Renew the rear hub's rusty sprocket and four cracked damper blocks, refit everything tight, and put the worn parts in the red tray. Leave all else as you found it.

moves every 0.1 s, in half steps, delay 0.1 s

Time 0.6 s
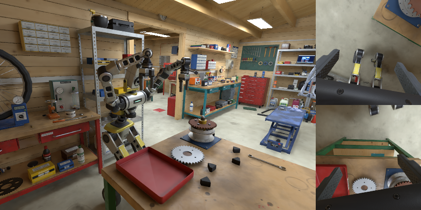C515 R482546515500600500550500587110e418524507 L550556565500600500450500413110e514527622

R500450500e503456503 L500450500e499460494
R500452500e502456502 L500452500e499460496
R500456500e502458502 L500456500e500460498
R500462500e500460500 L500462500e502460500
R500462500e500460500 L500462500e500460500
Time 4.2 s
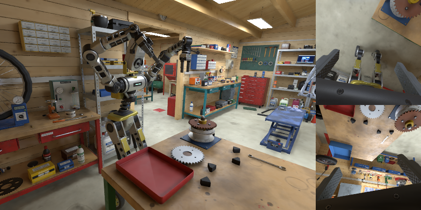C515 R495501483557571460531527591110e399493504 L550521565500600500450500413110e514492623

R511434451436472474500e457528491
R506430462429470476500e457532491
R502428480423470477500e457534491
R498428498419470478500e457538489
R495432515414470481500e460542487
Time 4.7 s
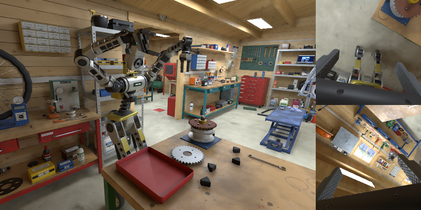C515 R497481472584519449520577560110e387501502 L550521565500600500450500413110e514492623

R490440528412474483500e464544486
R483454533418480482500e469546485
R479468530432486483500e474544486
R475476519442494485500e479544485
R468480514439498487500e481548486
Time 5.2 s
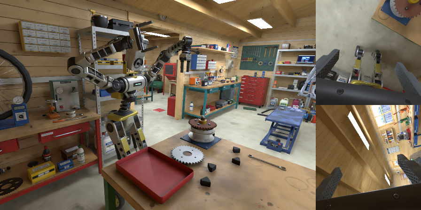C515 R493468479591474469527596498110e378512498 L550521565500600500450500413110e514491623

R461482518427498488500e479556483
R460490532410496488500
R465504548400496490500
R475526560395496491500
R486546571395496491500
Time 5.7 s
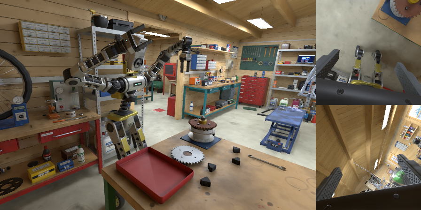C515 R484467488588452503536564432110e374528494 L550521565500600500450500413110e514491623

R495564577395492491500
R503582579393490491500e526550473
R509596580393488491500e536546469
R513608579395484491500e539536472
R515616573397480494500e542526475
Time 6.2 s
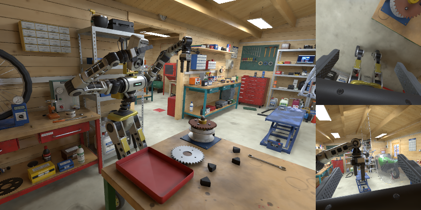C515 R484487509582473550545476414110e379543487 L550521565500600500450500413110e514492623

R513622562399476494500e548522476
R512624550401474493500e550512476 Le502496502
R509622535403472495500e549504480 Le502502500
R505616522406470498500e549496482 Le502506498
R505610505410468501500e548490486
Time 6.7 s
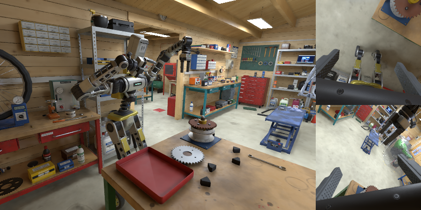C515 R487520522567528569555419479110e391547481 L550521565500600500450500413110e514491623

R502600492414468501500e546486488
R498588479419468505500e545484489
R496576471425470508500e543478493
R494560462430472509500e536474496
R493546457434476510500e533476497
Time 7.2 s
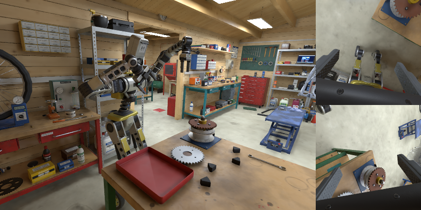C515 R487544518547576545552435555110e403543478 L550521565500600500450500413110e514492623

R491536455440478511500e531476499
R491526455446480513500e524472501
R491516455452484514500e522470503
R491508459458488513500e516478501
R489502465464490513500e512478503
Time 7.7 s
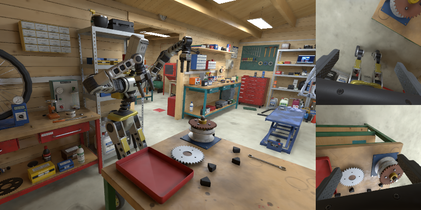C515 R485552506531595508543478588110e410536477 L550521566500600500450500413110e514492623

R490500471471490510500
R493498476477492509500
R496498483482496506500
R497498487489498504500
hold
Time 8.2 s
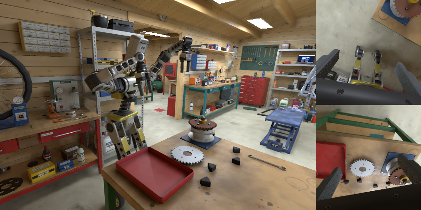C515 R483551499523597488538502592110e413532478 L550521565500600500450500413110e514492623

hold
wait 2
B500500495
B500500486
B500500474
L498500498 B500500463
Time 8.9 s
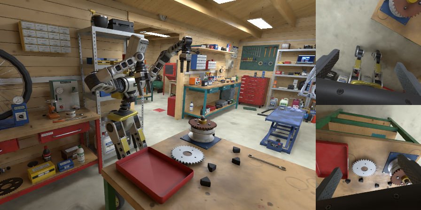C515 R481551498522597487539503592110e411532478 L549521564500600500449500414110e515492621

R498500498 B500500453
L498500498 B500500444
R498500500 B500500436
B500500430
B500500426
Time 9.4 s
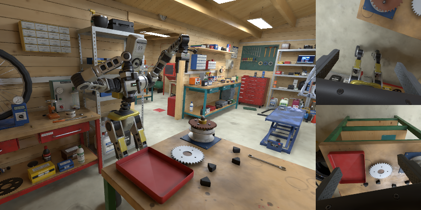C515 R460551491520597483556503583110e387532485 L539521543500600500434500425110e516492606

B500500423
R498498500 B500500421
B500500421
B500500423
L500500500 B500500427
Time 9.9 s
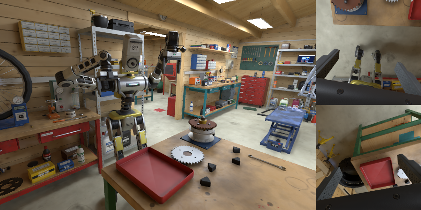C515 R430551488515597479575503566110e355532503 L520521518500600500417500445110e513492582

R502500500500500502500 B500500432
B500500438
B500500446
B500500456
L502500500 B500500466
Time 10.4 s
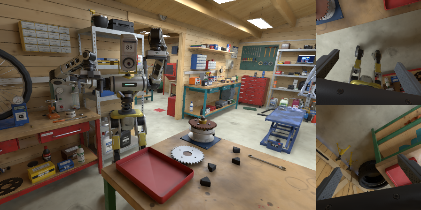C515 R398551494508597475590504543110e333532526 L493521498500600500405500470110e505492564

R502500500 B500500477
B500500488
R504500499 L504500501 B504500497
B513500501
B526500501
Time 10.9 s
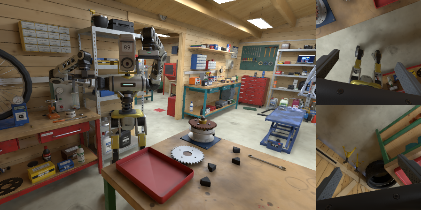C515 R390551497506597475593504536110e327532533 L485521494500600500403500477110e502492558

B539500500
B549500499
B557500500
B562500500
B563500500
